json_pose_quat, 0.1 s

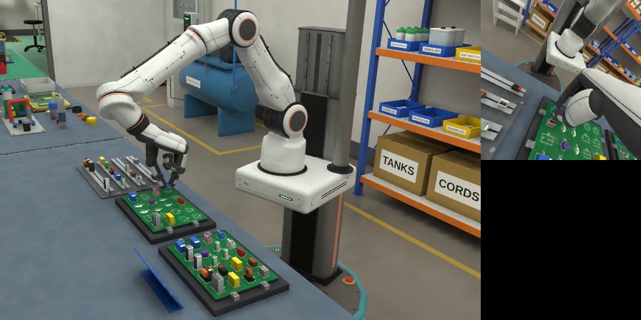R 490 -101 57, -3 0 -100, -92 38 3, 0, tips 22 52 176, 24 80 178, 9 64 89, -14 60 80, -31 60 72. Base. Camera 1356 882 605, -72 -60 -35, -64 76 3
{"arm": {"position": [0.490, -0.101, 0.057], "rotation": [0.010, 0.555, -0.832, -0.008], "gripper": 0.000, "thumb": [0.022, 0.052, 0.176], "index": [0.024, 0.080, 0.178], "middle": [0.009, 0.064, 0.089], "ring": [-0.014, 0.060, 0.080], "little": [-0.031, 0.060, 0.072]}, "base": [0.000, 0.000, 0.000]}

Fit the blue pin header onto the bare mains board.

{"arm": {"thumb": [0.025, 0.068, 0.171], "index": [0.026, 0.063, 0.172], "ring": [-0.015, 0.061, 0.079]}}
